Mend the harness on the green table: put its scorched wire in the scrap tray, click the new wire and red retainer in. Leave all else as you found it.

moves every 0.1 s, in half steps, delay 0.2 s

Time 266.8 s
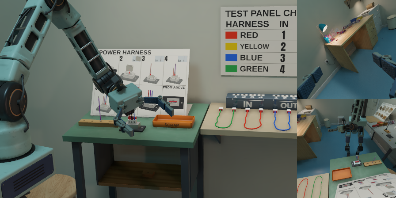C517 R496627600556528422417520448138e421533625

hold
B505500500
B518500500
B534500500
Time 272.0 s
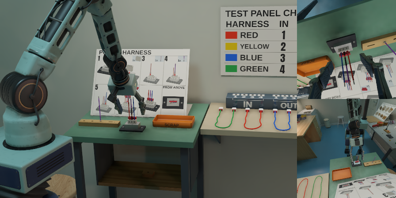C517 R475654709513584553403499525068e452525621

R502510501
hold
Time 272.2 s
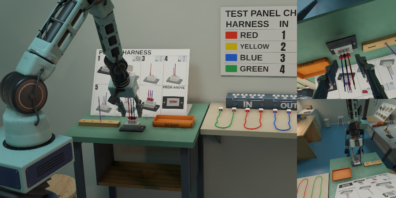C517 R475656710512584553403499524044e454526621

R500502500
R500500500498500499476
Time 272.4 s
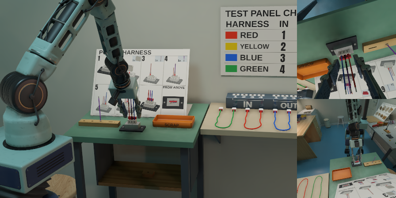C517 R475656710512584553403499524044e454527621

hold
hold
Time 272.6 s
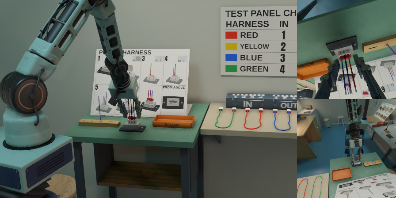C517 R475656710512584553403499524038e453527622

hold
hold
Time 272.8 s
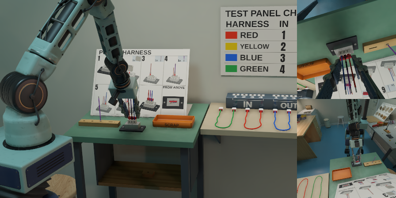C517 R475656710513584553403499524033e453527622

hold
hold
R498500499
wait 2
R498492499
R498484499
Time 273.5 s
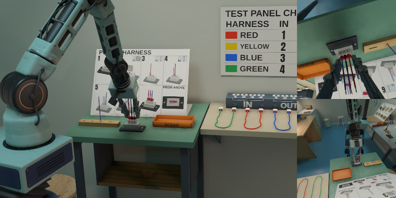C517 R475656710513584553403499524033e453527622

R499478502
R502482511
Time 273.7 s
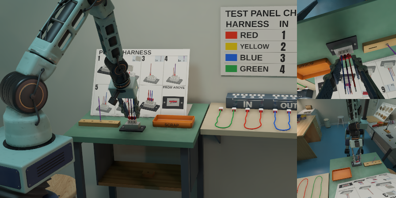C517 R475655710513584553403499524033e452525621

R511470541
R518458567
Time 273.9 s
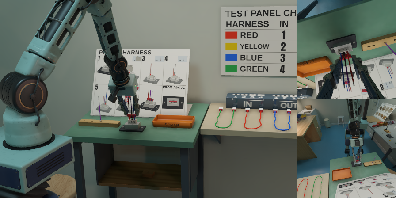C517 R475653711513584553403499524033e450524622

R511462567
R498478547
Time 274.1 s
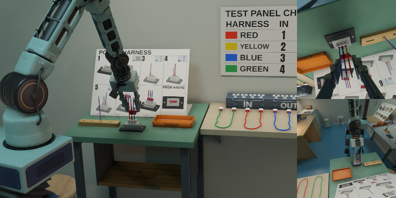C517 R477648718512584553403499524033e445524626

R481492526503502499500
R464504515
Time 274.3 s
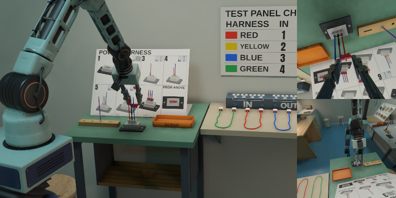C517 R477646723512584552403499524033e442525630

R441518507
R421530501
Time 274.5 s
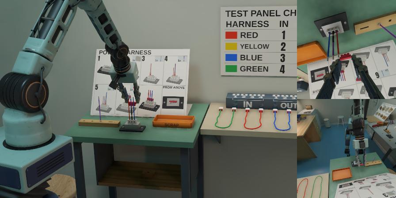C517 R473646725513584553403499525033e440525631

R422540492
R435546486
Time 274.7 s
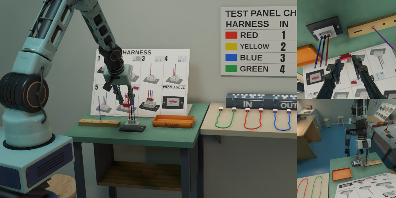C517 R465649725513584553403499525033e437524633

R452544485
R464534489
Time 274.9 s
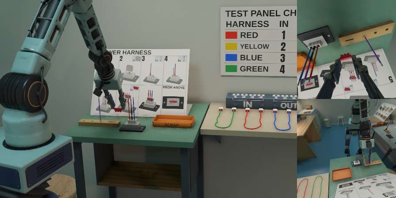C517 R457654723513584553403499525033e436525634

R480518494
R494506498
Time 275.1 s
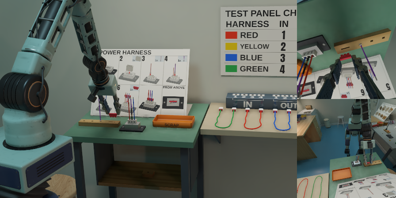C517 R453658722513584553403499525033e436527636

hold
hold
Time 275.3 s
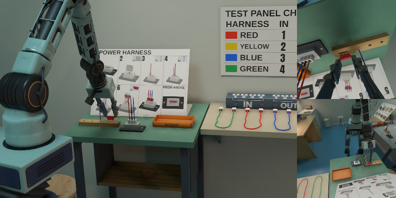C517 R452659722513584553403499525033e436527636

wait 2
R503502499
R506504499
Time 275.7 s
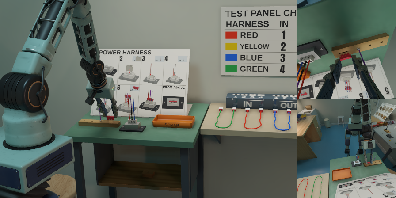C517 R453659722513584553403499525033e436527636

R506508499499498502500
R503508499
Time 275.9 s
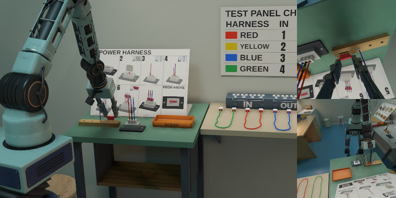C517 R453659722513584553403499525033e437527636

R502508501
R500508500
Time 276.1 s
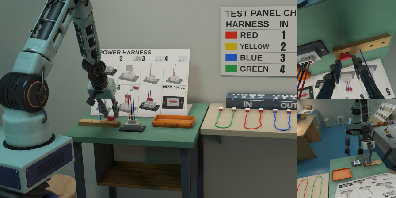C517 R453660722512584553403499524033e438528636

R500508500
R501508498
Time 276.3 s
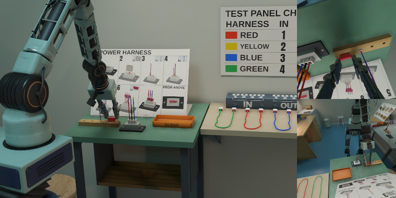C517 R453661722512584553403499524033e439529637

R500508500
hold
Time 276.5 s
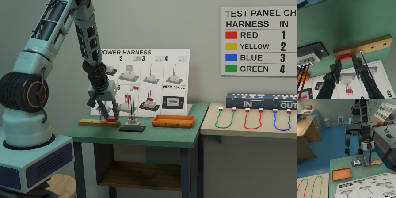C517 R454662722512584553403499524033e439529637

R500502500
hold
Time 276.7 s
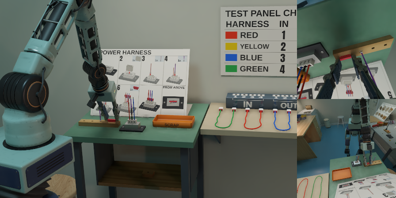C517 R454662722512584553403499524033e440530637

hold
R500500500500500500515
R500500500500500500508
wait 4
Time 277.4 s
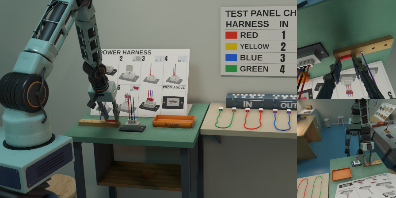C517 R454662722512584553403499524033e440530637

hold
hold
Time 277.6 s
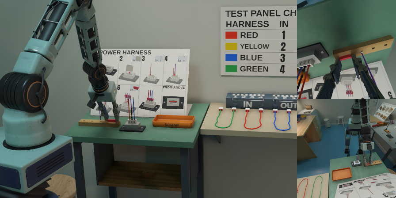C517 R454662722512584553403499524039e440530637

R501486498
R504462498500496500500
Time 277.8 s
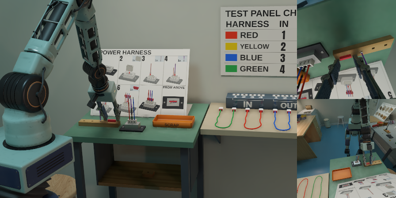C517 R454662722512584553403499524041e440530637

R509446497502482501468
R517442492502466501500
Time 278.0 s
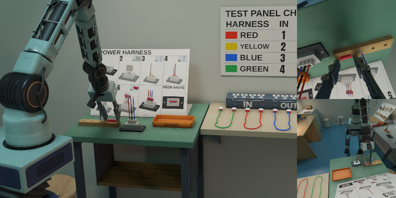C517 R454660722512584553403498524041e439527635

R523442491502456501500
R521442490502452501500
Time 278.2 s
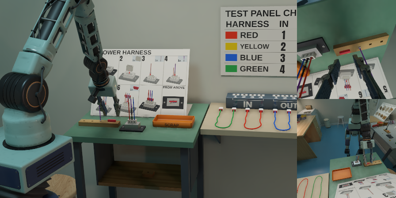C517 R455654721507584554401498515040e444525628

R524442489503450502500e568508432
R524442489503450502500
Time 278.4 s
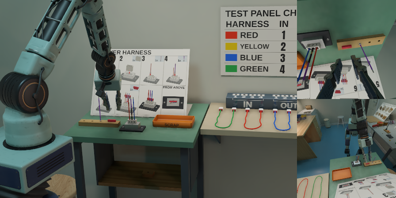C517 R457648720497584555400498498017e451525621

R523444491505450503500
R524452489505452503500
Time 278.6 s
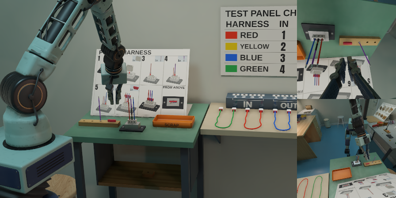C517 R459641719486583554402497479008e457525615

R530460484507452504500
R533472479507452504500
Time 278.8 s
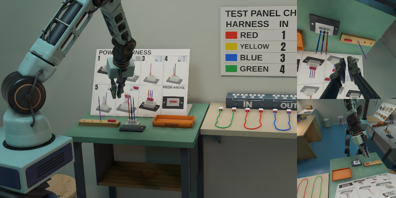C517 R462635718476582552408497462008e462528611

R538486475508452505500
R543500471512452508500
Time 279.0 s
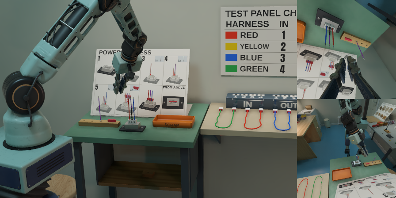C517 R465631716466580549416497446008e468532608

R541508470512458508500
R534510474510468507500
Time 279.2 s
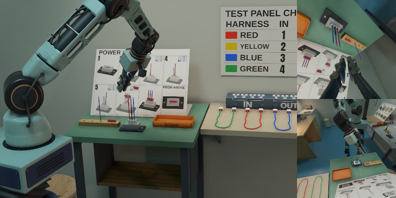C517 R469630713456578544427498431008e475539607

R521506483507478504500
R510504492
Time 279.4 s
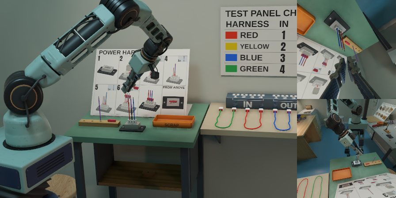C517 R474631710447575541438499421008e479545607

hold
hold
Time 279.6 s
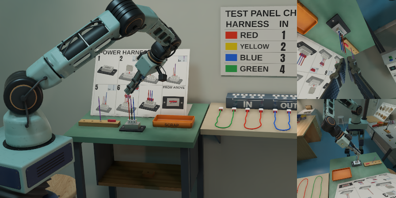C517 R476631708444573539444500417008e481548607

hold
hold
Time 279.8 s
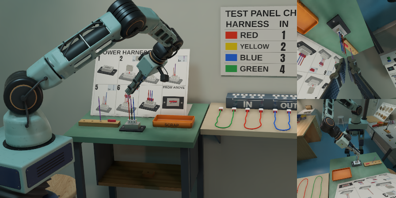C517 R476631708444573538444500417008e481548607

R501500503
hold
hold
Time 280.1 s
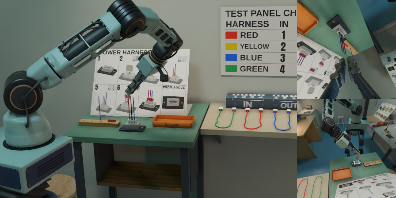C517 R476631708444573538444500417008e481548607

hold
R498506503497500501500
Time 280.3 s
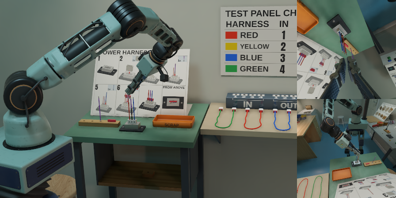C517 R476631708444573538444500417008e481548607

R497514505
R498520503
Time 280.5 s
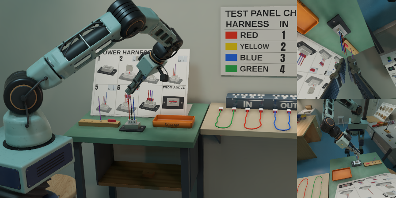C517 R476632709444573538444499417008e481548608

R500520500
R500514500
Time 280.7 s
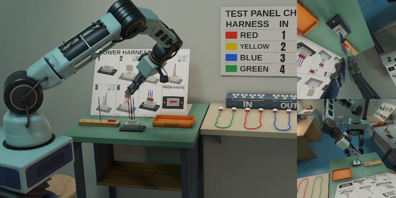C517 R475634709443573537444499417008e481549609

hold
hold
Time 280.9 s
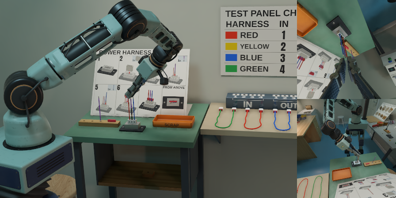C517 R475636709443573538444499417008e481550609

R500500500498500499492
hold
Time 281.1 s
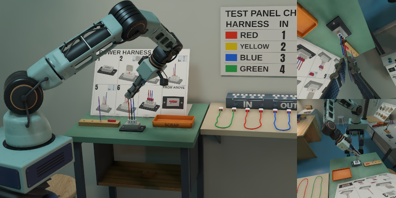C517 R475636709443573538444499417008e481550609

hold
hold
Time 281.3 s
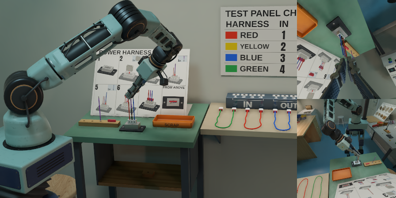C517 R475636709444574537444498417003e481550609

hold
hold
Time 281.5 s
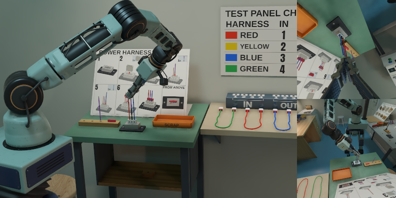C517 R475636709444574537444499417002e481550609

R500488500
R500476500
R502458501
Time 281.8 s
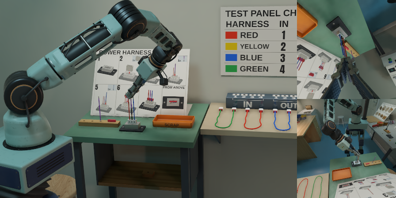C517 R475635709444574537444498417002e481550609

R501452506499500502500
R505462518498504503500
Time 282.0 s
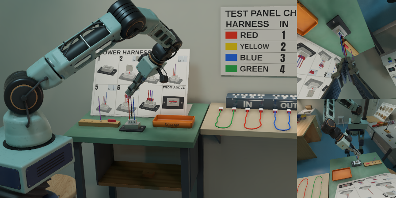C517 R475631709444574537444499417002e480548609

R509478530496508507500
R517492533492518512500
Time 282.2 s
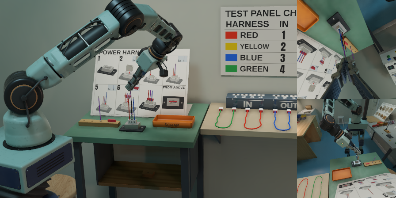C517 R476626711444574537443498418002e479547610

R526500526487528516500
R534506513483538522500
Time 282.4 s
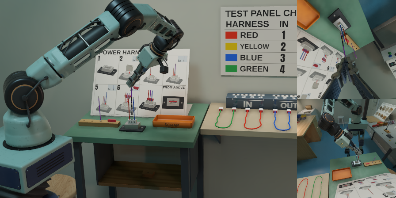C517 R478625715443573538438492422002e479549613

R544512502478548526500
R547516497477552528500
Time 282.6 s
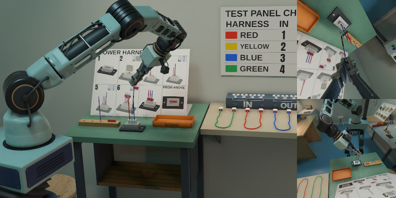C517 R481626716443571541429482432002e480551614

R547516497477552528500
R547516497477552528500
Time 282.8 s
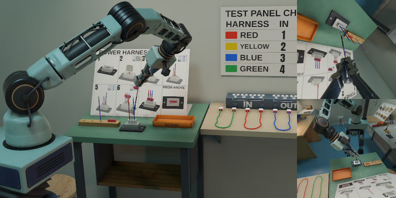C517 R486627716444569546420468449002e481552613

R548516496476554530500
R548518493476554530500
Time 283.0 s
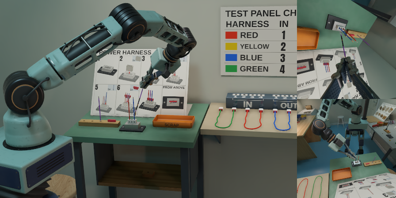C517 R492629716446567551416456469002e481553612

R548520493477552528500
R548522493476552530500
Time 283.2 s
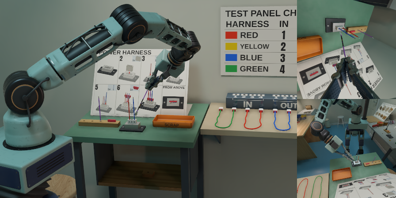C517 R497631715449566555418444491002e482553611

R548524493476552530500
R548526493476554530500
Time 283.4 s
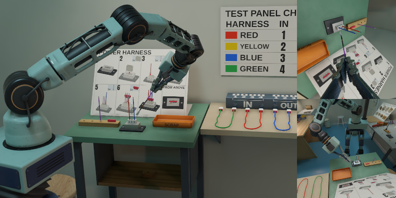C517 R502633714453566558425435512002e482554611

R549528491476554530500
R550530490474552528500
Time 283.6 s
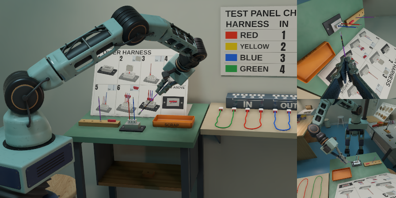C517 R507636714457567561437430533002e483554611

R549532491474552528500
R549534491476552530500
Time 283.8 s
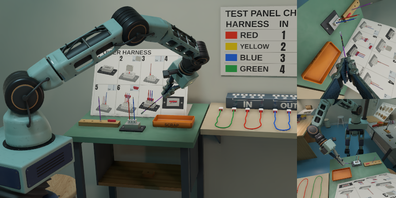C517 R513640712462568563453428551002e483555612

R552536491477554528500
R550536490476554530500
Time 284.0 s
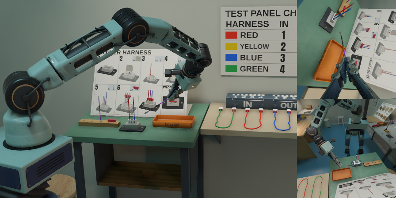C517 R518643712467570563473429565002e483557614

R547534490475552527500
R539528492480542523500
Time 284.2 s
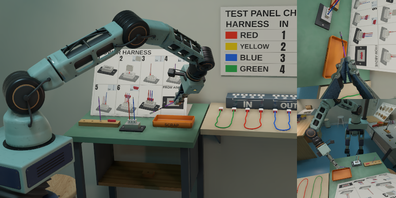C517 R524647710471573563495434575002e483558616

R529520495486532517500
R516512498492518509500
